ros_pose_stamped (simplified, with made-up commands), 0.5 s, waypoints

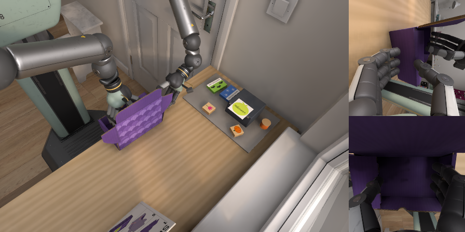R 452 128 864, 33 5 -94, 3 -100 -4, 96, tips 0 -57 145, 23 56 147, 0 56 147, -23 56 147. L 450 281 833, 6 -91 -41, -20 -41 89, 26, tips 0 23 145, 23 -21 147, 0 -21 147, -23 -22 147. Base. Camera 904 -109 1608, -38 41 -83, 69 72 5
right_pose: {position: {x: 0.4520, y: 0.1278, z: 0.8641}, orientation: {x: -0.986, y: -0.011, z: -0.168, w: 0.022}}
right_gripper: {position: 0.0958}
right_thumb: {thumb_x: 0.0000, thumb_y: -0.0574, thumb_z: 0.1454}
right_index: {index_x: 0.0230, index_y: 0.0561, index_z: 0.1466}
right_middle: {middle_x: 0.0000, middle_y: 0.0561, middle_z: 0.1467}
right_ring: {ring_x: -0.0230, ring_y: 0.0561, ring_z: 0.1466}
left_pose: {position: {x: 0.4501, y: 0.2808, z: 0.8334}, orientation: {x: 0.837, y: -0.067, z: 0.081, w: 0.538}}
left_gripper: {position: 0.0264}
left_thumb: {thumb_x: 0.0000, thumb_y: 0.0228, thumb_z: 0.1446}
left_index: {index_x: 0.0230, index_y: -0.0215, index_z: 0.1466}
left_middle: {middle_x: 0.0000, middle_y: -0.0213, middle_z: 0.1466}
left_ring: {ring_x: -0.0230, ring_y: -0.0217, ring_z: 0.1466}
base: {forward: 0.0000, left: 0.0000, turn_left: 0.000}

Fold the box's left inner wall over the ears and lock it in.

right_pose: {position: {x: 0.4519, y: 0.1414, z: 0.8671}, orientation: {x: -0.986, y: -0.007, z: -0.167, w: 0.020}}
right_gripper: {position: 0.1055}
right_thumb: {thumb_x: 0.0000, thumb_y: -0.0618, thumb_z: 0.1455}
right_index: {index_x: 0.0230, index_y: 0.0600, index_z: 0.1467}
right_middle: {middle_x: 0.0000, middle_y: 0.0607, middle_z: 0.1468}
right_ring: {ring_x: -0.0230, ring_y: 0.0599, ring_z: 0.1466}
left_pose: {position: {x: 0.4498, y: 0.2803, z: 0.8313}, orientation: {x: 0.838, y: -0.067, z: 0.080, w: 0.535}}
left_gripper: {position: 0.0228}
left_thumb: {thumb_x: 0.0000, thumb_y: 0.0185, thumb_z: 0.1443}
left_index: {index_x: 0.0230, index_y: -0.0216, index_z: 0.1462}
left_ring: {ring_x: -0.0230, ring_y: -0.0218, ring_z: 0.1465}
base: {forward: 0.0000, left: -0.0001, turn_left: 0.000}
